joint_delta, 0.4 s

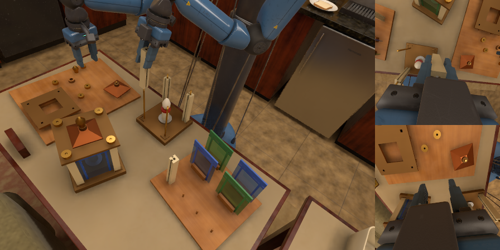R joints 11 12 94 0 -106 80, 499 -294 221, 0 0 -100, -100 1 0, 45. L joints -46 9 111 -13 -103 40, 427 -76 305, 35 -5 -94, -2 -100 4, 26. Torso joints 836. Base. Camera 847 386 765, -55 -33 -77, -64 75 13

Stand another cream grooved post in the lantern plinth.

L501493491501516503474 B500500500
